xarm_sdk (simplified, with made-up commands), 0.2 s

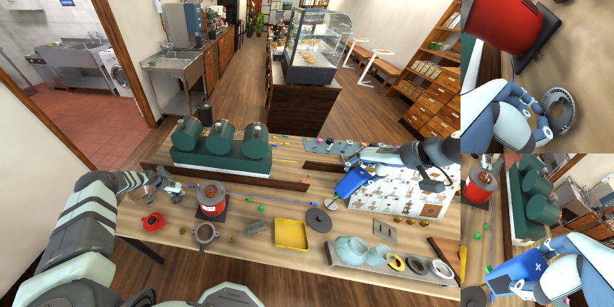R 470 -300 1201, 0 -1 -100, 70 71 0, 35, tips 20 12 104, 19 61 105, 5 58 104, -8 32 49. L 515 369 811, 10 8 -99, -27 96 5, 1, tips 14 -29 90, 16 -47 92, 6 -37 59, -9 -34 53. Base. Head 10 45. Camera 135 14 1565, 69 12 -71, 17 -98 0
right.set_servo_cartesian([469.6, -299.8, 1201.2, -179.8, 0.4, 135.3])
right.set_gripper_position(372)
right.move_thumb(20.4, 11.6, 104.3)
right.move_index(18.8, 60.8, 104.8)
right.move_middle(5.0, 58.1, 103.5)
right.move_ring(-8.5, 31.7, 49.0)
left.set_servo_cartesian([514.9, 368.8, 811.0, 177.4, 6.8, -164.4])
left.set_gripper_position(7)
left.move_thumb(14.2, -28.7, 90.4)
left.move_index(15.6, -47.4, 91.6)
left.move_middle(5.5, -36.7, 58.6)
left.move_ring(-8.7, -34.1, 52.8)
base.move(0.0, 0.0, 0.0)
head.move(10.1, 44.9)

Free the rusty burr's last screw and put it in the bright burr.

right.set_servo_cartesian([469.4, -299.7, 1202.3, -179.8, 0.4, 135.3])
right.set_gripper_position(211)
right.move_thumb(19.0, 42.7, 95.4)
right.move_index(17.8, 43.8, 100.1)
right.move_middle(5.1, 45.5, 98.8)
right.move_ring(-8.5, 31.2, 48.7)
left.set_servo_cartesian([514.7, 369.0, 811.1, 177.4, 6.8, -164.4])
left.set_gripper_position(113)
left.move_thumb(14.2, -20.7, 91.4)
left.move_index(14.6, -56.4, 91.6)
left.move_middle(5.5, -36.7, 60.6)
left.move_ring(-8.7, -34.1, 54.8)
base.move(-0.1, 0.2, 0.0)
